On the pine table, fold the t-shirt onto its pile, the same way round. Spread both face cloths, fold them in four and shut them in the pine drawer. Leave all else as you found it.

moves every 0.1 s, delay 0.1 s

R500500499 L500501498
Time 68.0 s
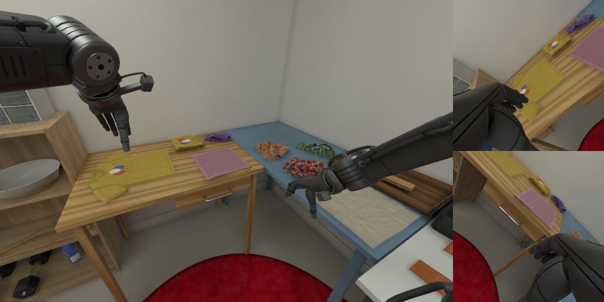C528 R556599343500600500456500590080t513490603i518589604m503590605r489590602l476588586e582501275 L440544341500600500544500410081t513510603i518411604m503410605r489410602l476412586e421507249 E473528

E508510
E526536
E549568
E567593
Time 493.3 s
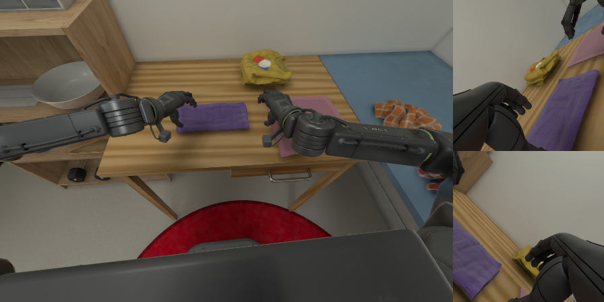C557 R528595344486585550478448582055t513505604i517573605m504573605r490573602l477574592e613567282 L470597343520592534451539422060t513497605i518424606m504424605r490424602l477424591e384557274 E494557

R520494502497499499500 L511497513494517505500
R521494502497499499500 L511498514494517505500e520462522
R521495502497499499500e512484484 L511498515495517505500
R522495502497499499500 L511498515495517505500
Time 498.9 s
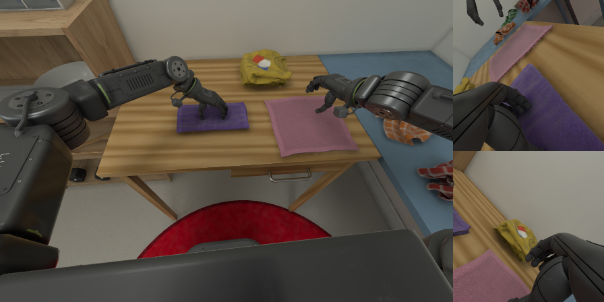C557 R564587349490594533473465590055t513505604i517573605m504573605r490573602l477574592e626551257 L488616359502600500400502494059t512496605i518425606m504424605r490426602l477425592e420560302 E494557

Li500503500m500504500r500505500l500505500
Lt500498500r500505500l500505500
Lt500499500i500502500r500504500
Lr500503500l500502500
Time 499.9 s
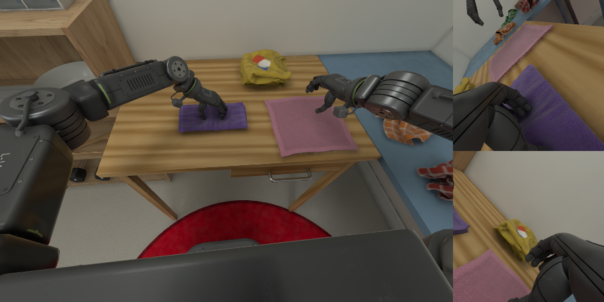C557 R564587349490594533473465590055t513505604i517573605m504573605r490573602l477574592e626551257 L488616359502600500400502494052t513493604i517428605m504428605r490433602l477432592e420560302 E494557

Lt502476495i500514498m500509499r500503500l500503500
Lt502480495i500513498m500509499r500506500l500505500
Lt501487496i500511498m500509499r500508500l500507500
L498504499t501491497i500510498m500509499r500508500l500508500
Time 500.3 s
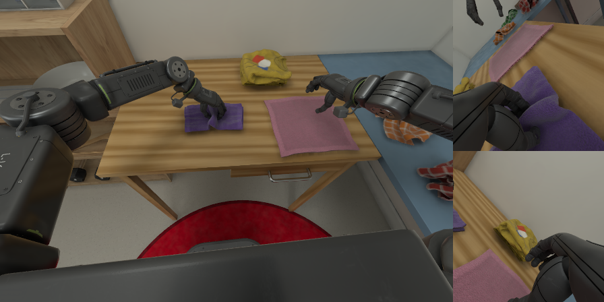C557 R564587349490594533473465590055t513505604i517573605m504573605r490573602l477574592e626551257 L488616359502600500400502494015t514468600i517442604m504439604r490439602l477437592e420560302 E494557

Lt500491498i500509499m500507500r500506500l500506500
L498504499t501491497i500510498m500506500r500505500l500505500
Lt501490497m500506500r500504500l500504500
Lt501489496i499511497m500507499r500504500l500504500
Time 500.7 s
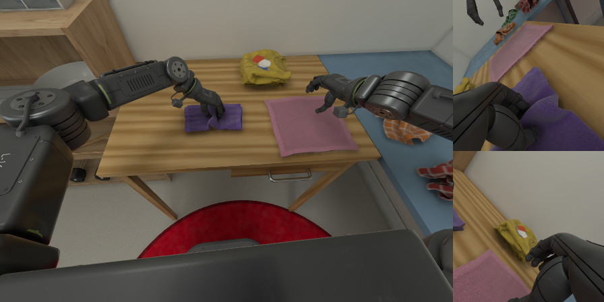C557 R564587349490594533473465590055t513505604i517573605m504573605r490573602l477574592e626551257 L488616359502600500400502494010t514467601i518444604m503444604r490445602l477444592e420560302 E494557

Li499511497r500504500
Lt501488495i499512497m500507498l500503500
L498505499t501487495r500503500
Li500512497
Lt501486494i500512496m500506498r500503500l500501500
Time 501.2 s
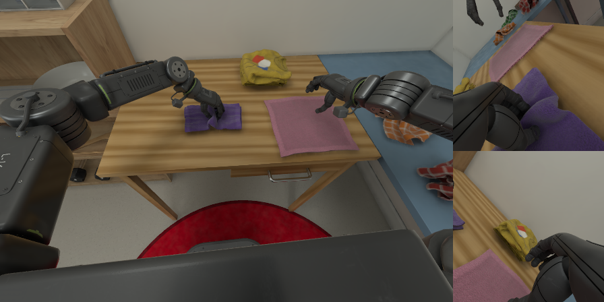C557 R564587349490594533473465590055t513505604i517573605m504573605r490573602l477574592e626551258 L488616359502600501400502494008t514467602i517446605m503447604r489449603l477449592e420560302 E494557

L498504499l500501500
Li500513496m501507498
Ll500501500
L498505499t501486494
Lt501485494r500502499l500501500
hold
L498504498i499513496m500507498
Lr500502500l500501500
hold
L498505499t501484494i499514496r500503500
hold
Lm500508497l500501500
Lt501483493i500514495r500503499
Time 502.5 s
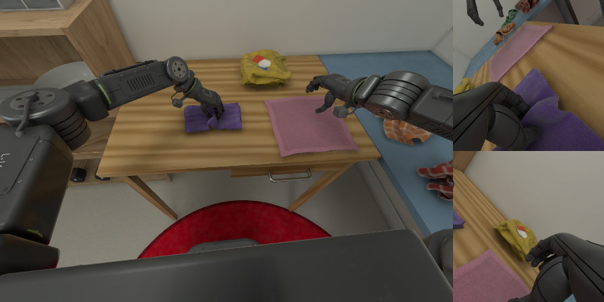C557 R564587349490594533473465590055t513505604i517573605m504573605r490573602l477574592e626551257 L488616359502600501400502494007t514467602i517447606m504448605r489452603l477452592e420560302 E494557

Li500515495l500501500
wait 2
L498503499
L498501499l500501500
L498498499t501482492
L498495499m501508497
L498490499
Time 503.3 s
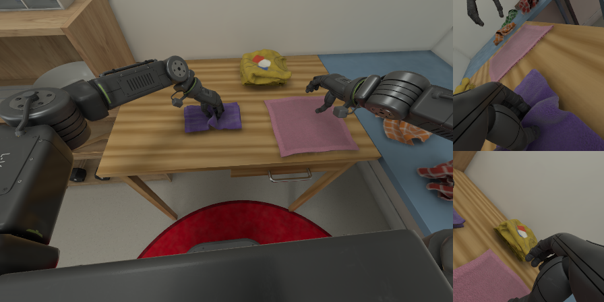C557 R564588349490594533473465590055t513505604i517573605m504573605r490573602l477574592e626551257 L488616359502600500400502494007t514467603i517447606m503449605r489453603l477453592e420560302 E494557

R499500498 L499486499499500500500
L499484499m500508497r501502500
L500483499
L499483499
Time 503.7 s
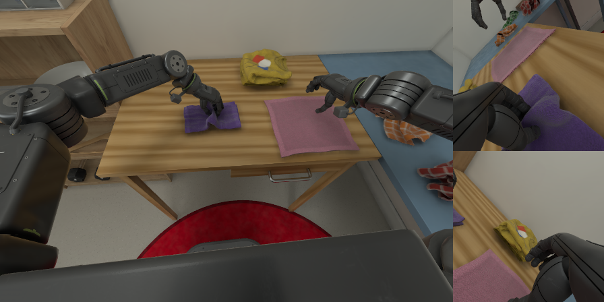C557 R564587348490594533473465590055t513505604i517573605m504573605r490573602l477574592e626551257 L488612359502600500400502494007t514467603i517447606m504449605r489454602l477454592e420558302 E494557

L499483499i500515495r500502499
L499483499500499499500
L500482499t501481492m500508497
L500482499500498499500l500501500e499487501
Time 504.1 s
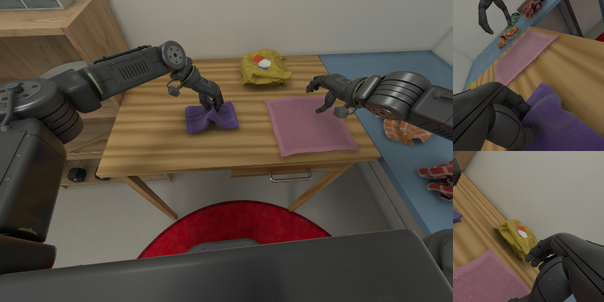C557 R564587348490594533473465590055t513505604i517573605m504573605r490573602l477574592e626551257 L488606359502600499400502494006t514468603i518448606m503449605r489454602l477454592e419555302 E494557

L500483499r500502500
L500483499501498499500i498515494m501509496
L500483499500498498500
L500484500500498498500
